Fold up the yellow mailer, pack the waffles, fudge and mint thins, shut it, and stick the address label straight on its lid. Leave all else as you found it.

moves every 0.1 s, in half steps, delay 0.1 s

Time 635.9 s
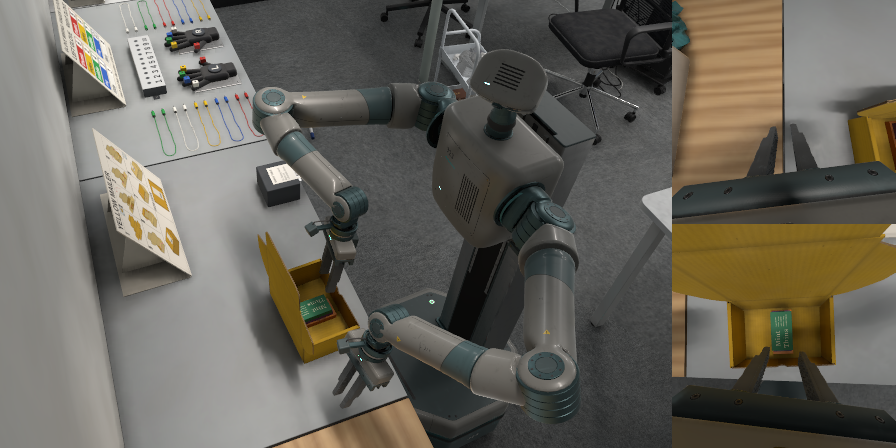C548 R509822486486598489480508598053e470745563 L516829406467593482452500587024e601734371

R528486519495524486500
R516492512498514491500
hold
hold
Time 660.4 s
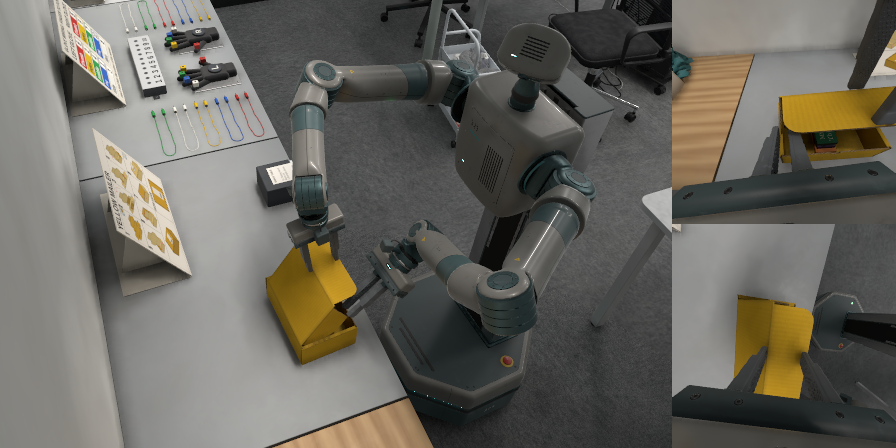C548 R504804486512599506589486543061e499727567 L521817459435568468453496588014e591731411

L523502448504504499500e590528444
L499526444516508496500e601542441
L472546454524514494497
L450556469533518492500
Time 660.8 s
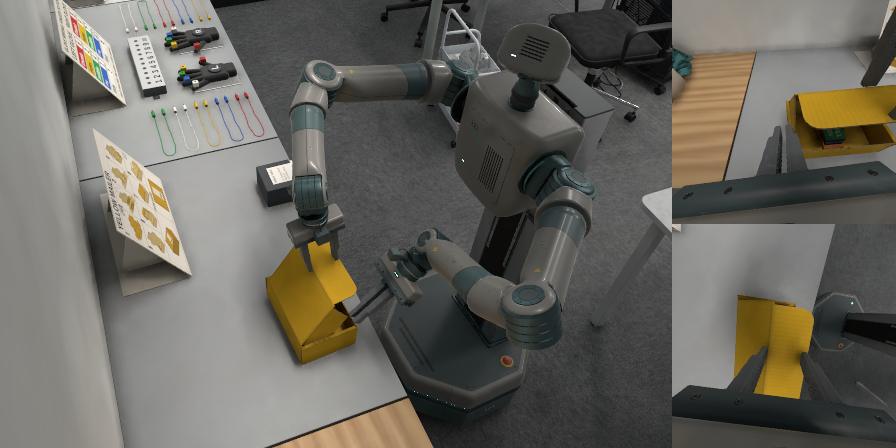C548 R504804486512599506589486543061e499727567 L523819452435571474455492589000e605735403

L441562479535520490500
L442558486535520492500
L449548489532518494500
L465532491
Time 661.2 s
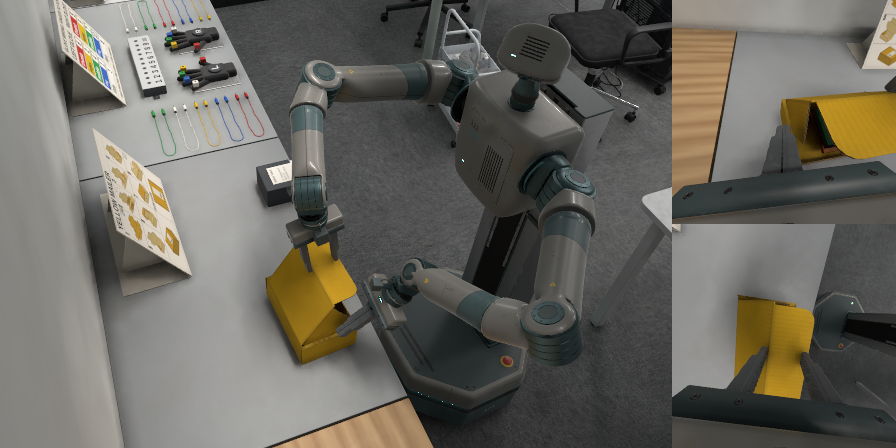C548 R504805486513599506589486542061e499727567 L514829448437577494464478591000e612739400

L480516497
L492504500506502500500
hold
hold
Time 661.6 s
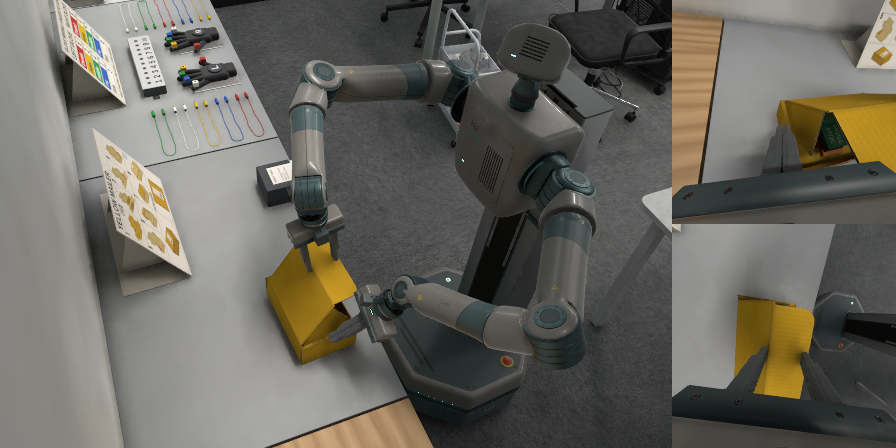C548 R504804486512599506589486543061e499727567 L511831447437578500466472590000e613740399

L501498502
R501500502 L501500504
R500502502500500502500 L500508508
R498506501497498503500 L497516514500498500500
R496512501497498505500 L497522514e478516507
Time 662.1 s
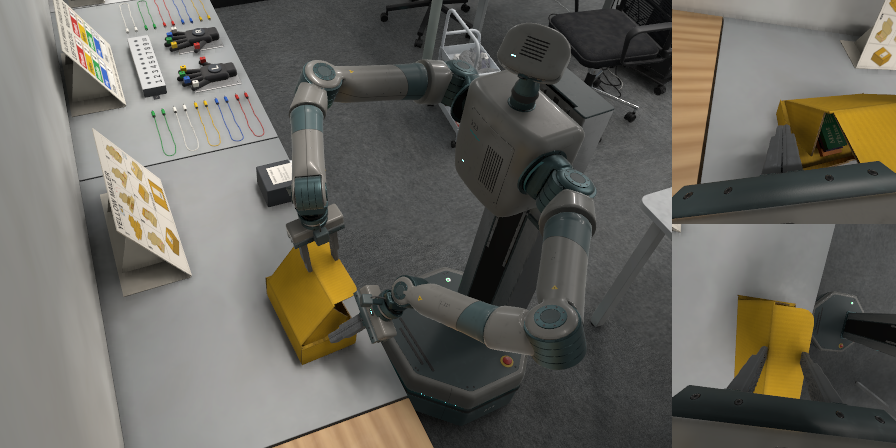C548 R504805486512599506589487543061e499727567 L511832448437578501466472590000e612741399

R494514500497498505500 L498526510e477518509
R494516500497498505500e500502498 L500526506
R494516500496498507500e500500498 L501524504
R496522501492500515500 L501520502
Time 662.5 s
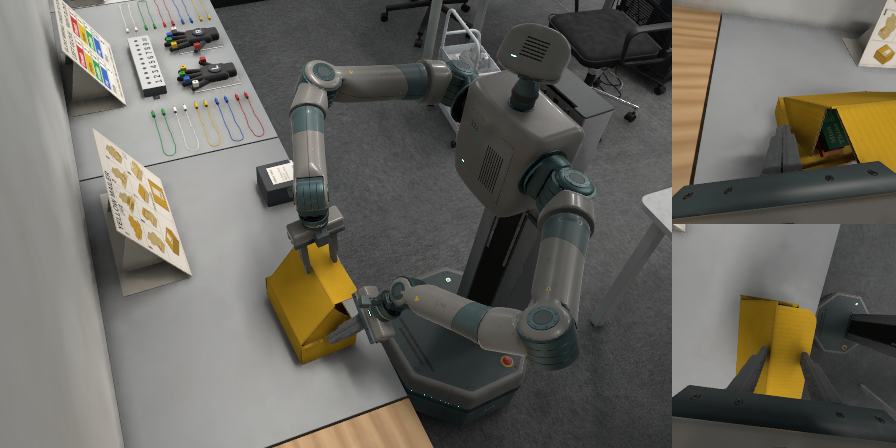C548 R503807486509599504589490544061e499727568 L511835449437578500465472590000e610743400

R497532503490500524500 L501520502
R499542504486500530500 L501520502499500498500
R500548502486500532500
R498552501484500533500
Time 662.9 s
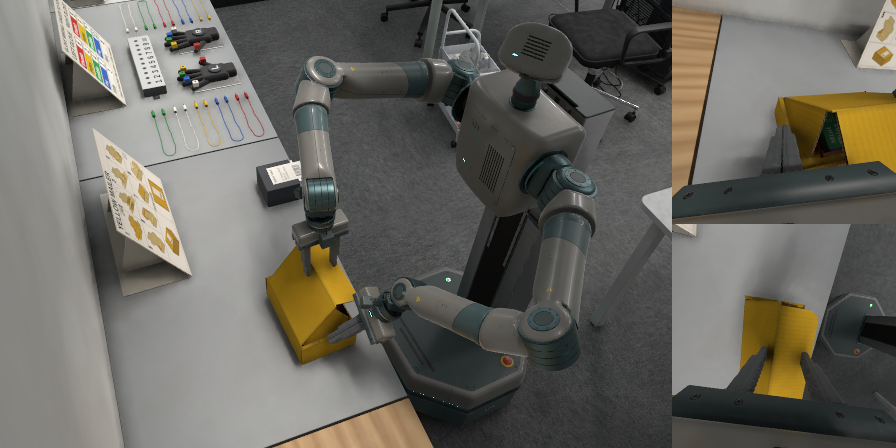C548 R503811486498600499590503544062e499725570 L511835449436577500466471590000e610744400

R498552501483500535497
R496552501482500539500
R496552501482500541496
R494554499482500539500
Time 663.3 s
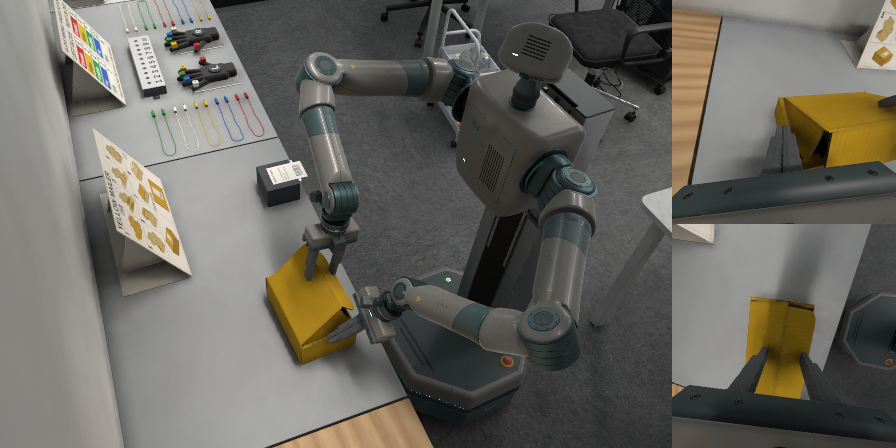C548 R502819486479597490587523543057e499724570 L510835449436577500466471590001e610744400

R496552499484500533500
R507546504491500518500
R518540511500500502503
R525534515508500483500
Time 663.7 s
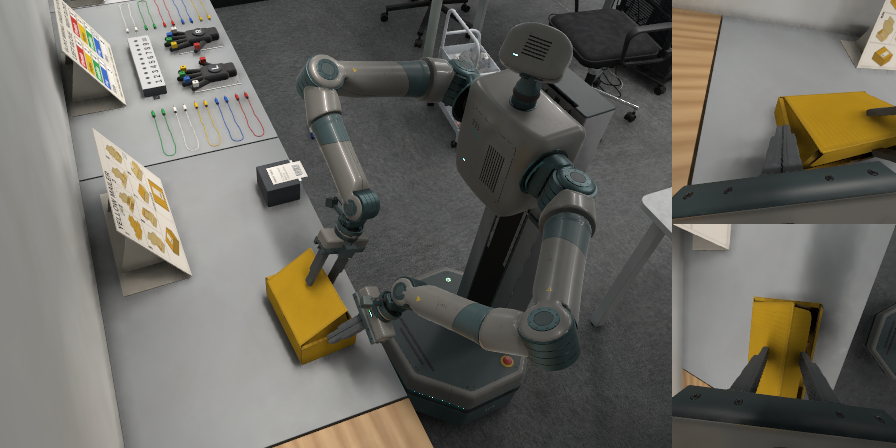C548 R503826486464592483582540540057e499726568 L510835449436577500466471590000e610744400

R527530515514500468500
R525530515518500459500
R522532512521500456500e489546501
R518532509518500459500e493546496
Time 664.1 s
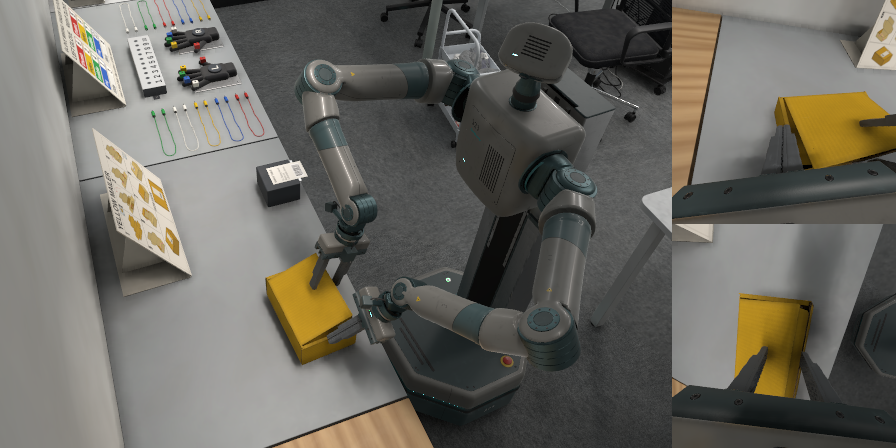C548 R506831488477597489587525543060e498731569 L510835449436577500466471590001e610744400

R513530505515500467500e496542493
R509530504510500476500
R505528503
R503522503504500491500
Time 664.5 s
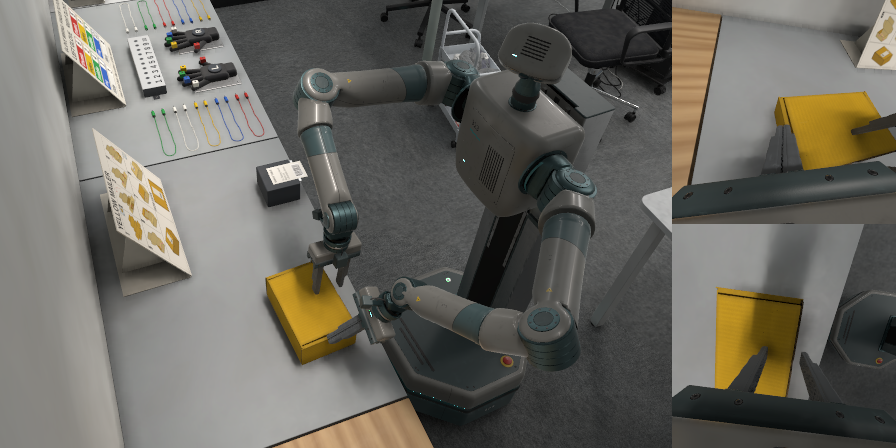C548 R508835489494600497590507544060e497736568 L510835449436577500466471590001e610744400

hold
hold
hold
hold
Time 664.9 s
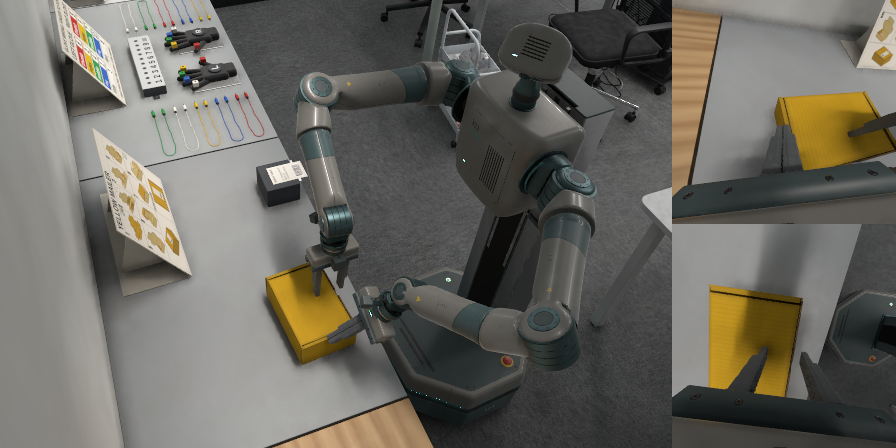C548 R508837489496600498590505544059e497737568 L510835449436577500466472590001e610744400

R500484502 L505494497
R499462504500500498500 L505470495500500494509
R495446521495498503500 L496444507501496488500e492454506
R491440545489496510497 L484422531503494480513e461436523
R482460582483492520500 L472426563507490471500e418424548
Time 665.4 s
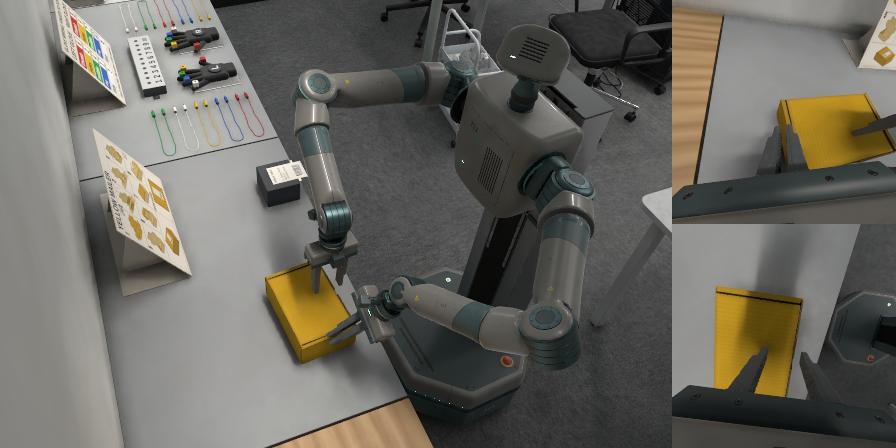C548 R507831490495600496589506545058e496732572 L510829449439580500463472589022e610739401

R471482610477490527496 L459444589510488459514
R460502628472488530500 L451464605512486453500
R457508632469486532500 L449476613513484450515
R457510633469486532500 L451486616513484450500
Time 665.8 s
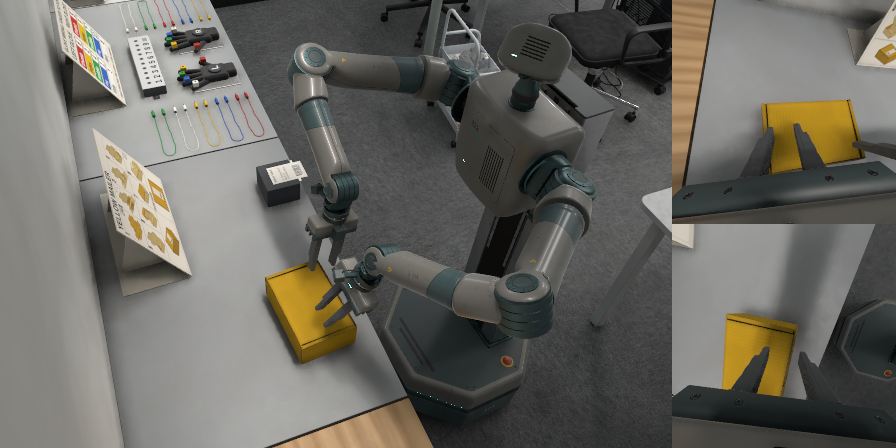C548 R501830508480596482584526547054e492728593 L503822462458591501452477584051e591727412

R457506632471486532496e490530683 L455490616514482450514
R457504632471486532500e501542694 L454494618514482450500
R453502631472488530500e515560704 L452496618514484450514
R449502630474488529500e532586720 L450496617514484450500
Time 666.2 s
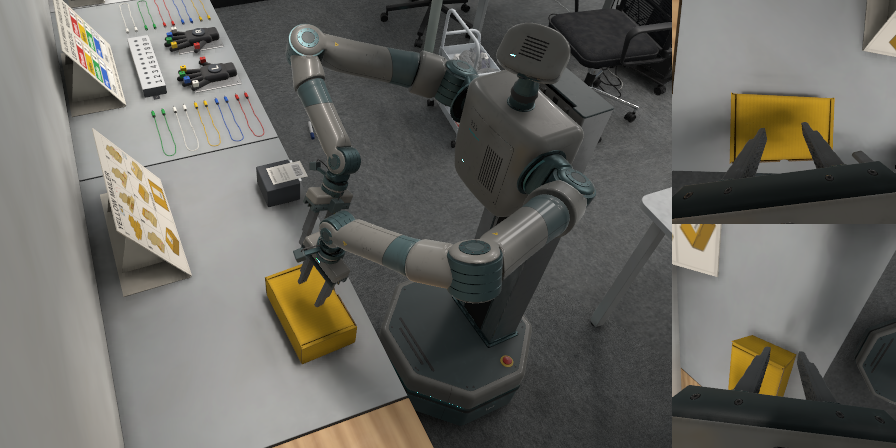C548 R494831528467588465574547548050e490733622 L495821479484599505439486578079e571726429

R447500631477490525497e553598725 L451498616514484450511
R444500632482492522500e573592720 L455500608514484454500
R443498630485494517500e588570695 L462500596512486460500
R448496617491496512500e585542655 L475500566509490473500
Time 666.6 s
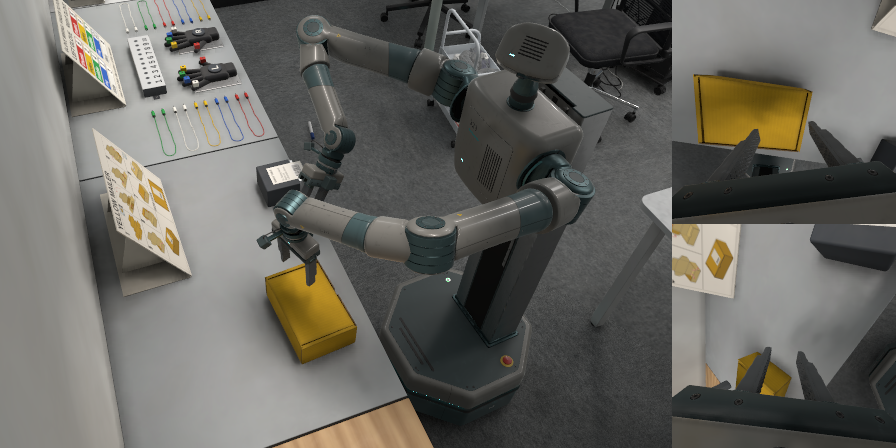C548 R485831548459579454566560545047e499747656 L486821496509599512430497572090e554734449

R458496595e571518612 L489498536
R474496562e547504569
hold
hold
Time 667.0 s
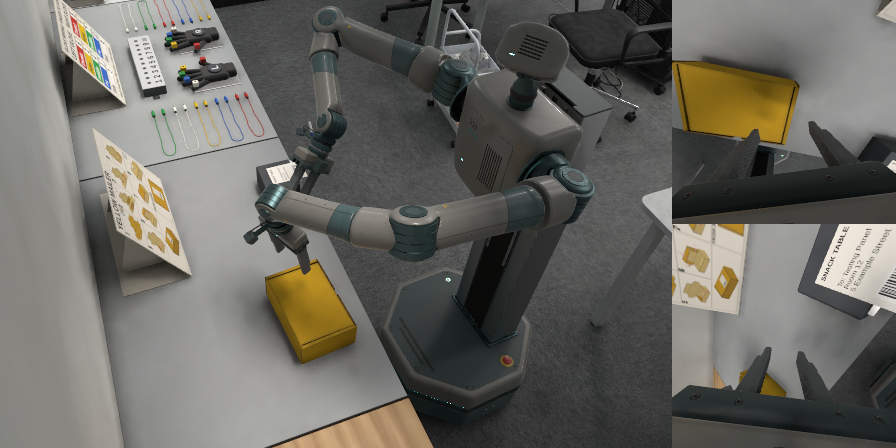C548 R479831560458577452564563544047e508749672 L485821501515598515428500570090e551737455

R499500504
hold
hold
hold
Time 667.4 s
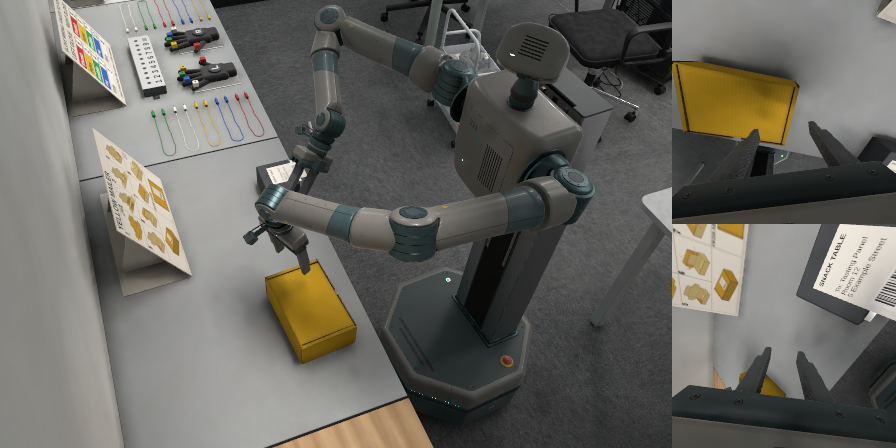C548 R479831561458577452564563544047e509749672 L484821501514598515428500570090e551737455

hold
R503496497 L505498497
R503498495 L505500495
hold
R503498497
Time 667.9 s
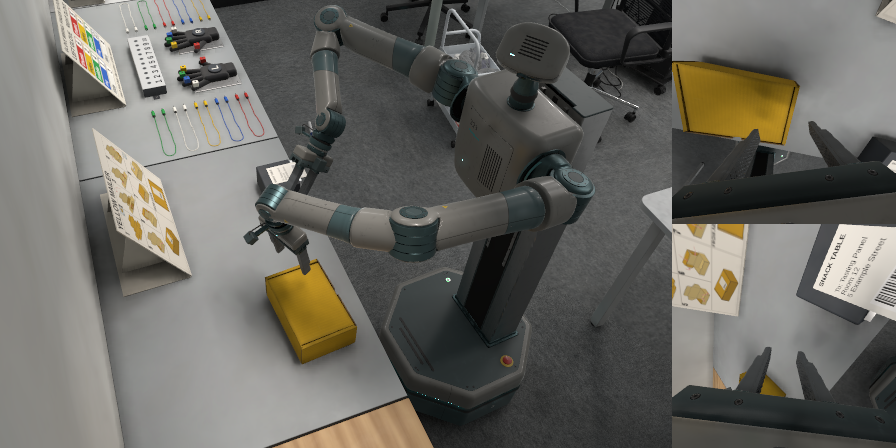C548 R479831560458577452564563544047e508749672 L485821501514598515428500570090e551737454

hold
hold
hold
B501506496
B502516490
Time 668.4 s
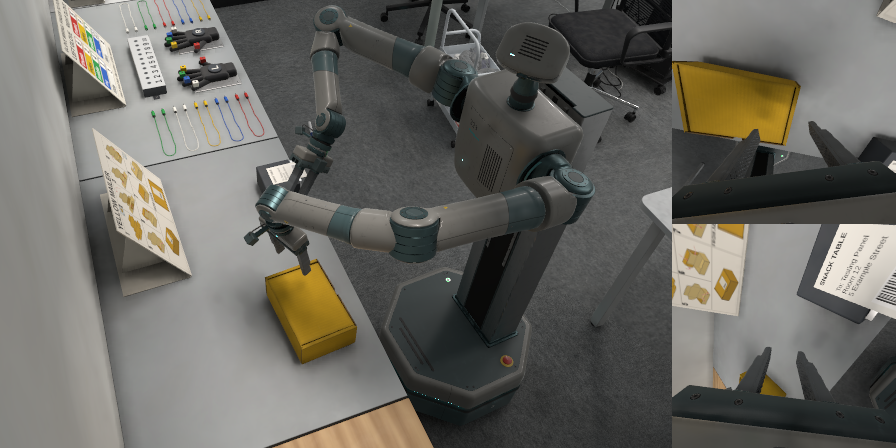C548 R479831560457577452564563544047e509749671 L485822500514598515428500570090e551737454

B503529482
B505540476
B507551470
B508559465
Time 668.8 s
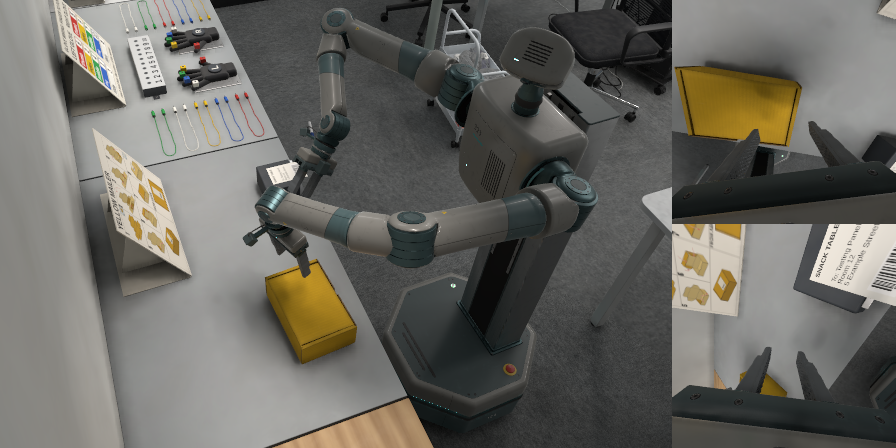C548 R483831557455577454566563540047e520749665 L486822497515598514432500574090e549737445

B508564461
L502498500 B509567459
B510568459
B510567459
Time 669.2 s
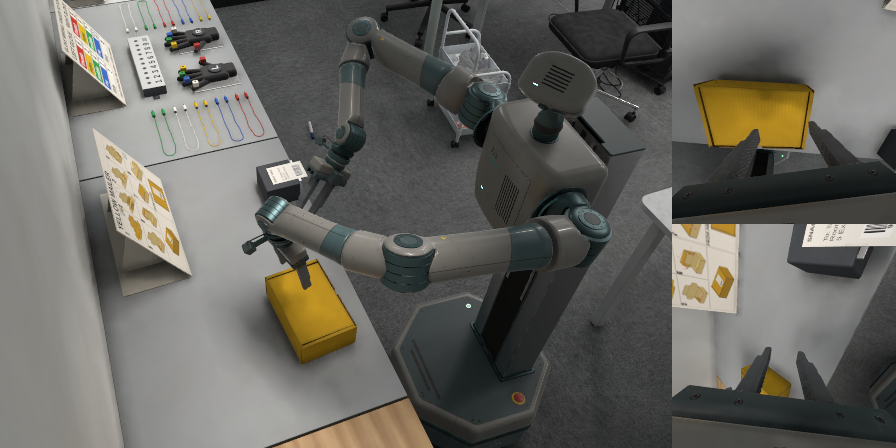C548 R491831548450577460570563533047e541749651 L487822488517598512441500581090e544737430

B510564461
B509559464
B507552468
B505542474
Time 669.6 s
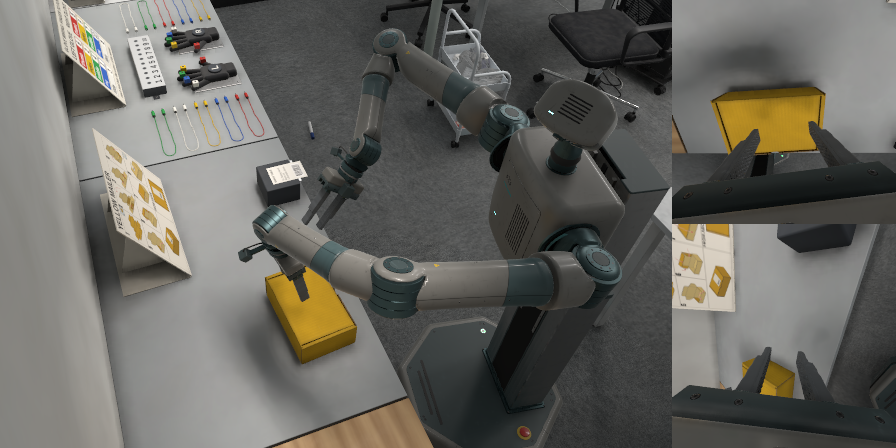C548 R497831539446577465573563525047e558749637 L487822480518598511450500587090e537737417

B504531481
B502519488
hold
hold
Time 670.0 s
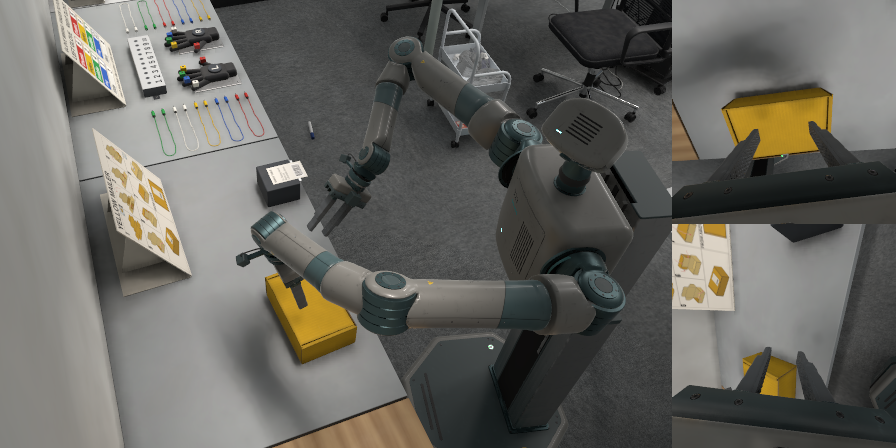C548 R500831534444577468575563522047e564749631 L487822476518598510454500589090e534737412

hold
hold
hold
hold
